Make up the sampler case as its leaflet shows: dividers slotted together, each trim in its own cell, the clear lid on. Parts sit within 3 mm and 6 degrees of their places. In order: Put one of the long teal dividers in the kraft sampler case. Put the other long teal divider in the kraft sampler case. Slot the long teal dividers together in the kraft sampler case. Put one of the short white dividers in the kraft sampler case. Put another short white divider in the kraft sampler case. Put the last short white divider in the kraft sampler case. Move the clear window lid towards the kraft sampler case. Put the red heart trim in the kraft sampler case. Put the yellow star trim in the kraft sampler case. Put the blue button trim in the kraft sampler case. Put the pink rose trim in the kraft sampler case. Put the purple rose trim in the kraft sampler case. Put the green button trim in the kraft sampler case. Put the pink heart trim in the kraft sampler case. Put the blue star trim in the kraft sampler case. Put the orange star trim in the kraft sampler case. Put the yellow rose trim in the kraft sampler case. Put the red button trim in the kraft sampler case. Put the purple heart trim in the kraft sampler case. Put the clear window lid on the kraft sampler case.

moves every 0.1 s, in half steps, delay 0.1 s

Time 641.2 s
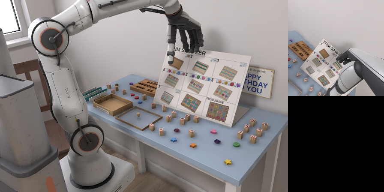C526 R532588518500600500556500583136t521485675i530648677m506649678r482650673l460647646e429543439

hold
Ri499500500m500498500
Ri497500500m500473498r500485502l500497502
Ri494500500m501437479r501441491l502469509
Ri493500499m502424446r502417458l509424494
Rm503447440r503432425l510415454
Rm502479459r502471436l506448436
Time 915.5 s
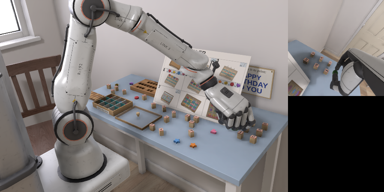C526 R571643461514599507571495430006t524547655i525583657m509564589r486561580l469559572e456524440

R402492571501496503500
R403496569
R402498571500496504500
R405498570
R402500571502496505500
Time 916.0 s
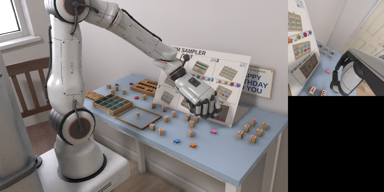C526 R545641480513599506573495432006t524547655i525583657m509564589r486561580l469559572e445521438

R400500570502496505500
R402500571
R405502570501496503500
R405502570501494503500
R403502569
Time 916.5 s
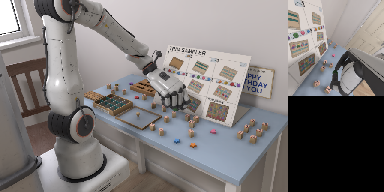C526 R519641499513599507575494434006t524547655i525583657m509564589r486561580l469559572e440521440

R402502571502496505500
R405502570502496505500
R403502569500496504500
R402502571501496503500
R404502572503496504500
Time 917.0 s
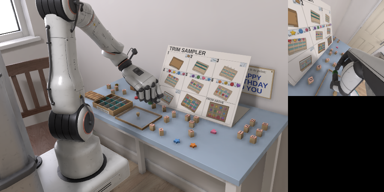C526 R492641519512599507577495437006t524547655i525583657m509564589r486561580l469559572e438522449

R405502570503496504500
R405504570503496504500
R402508571503496504500
R405512570501496503500
R407516566501496503500
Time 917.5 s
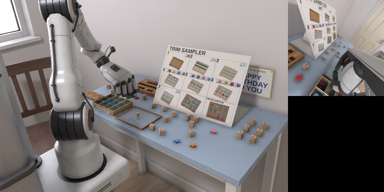C526 R465642538512599508579495439006t524547655i525583657m509564589r486561580l469559572e432527464

R421522556503496504500
R439528543504496502500
R459528531
R475524518
R488514510
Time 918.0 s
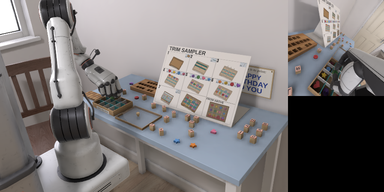C526 R448648551512599508580495441006t524547655i525583657m509564589r486561580l469559572e426533475

hold
hold
hold
hold
hold
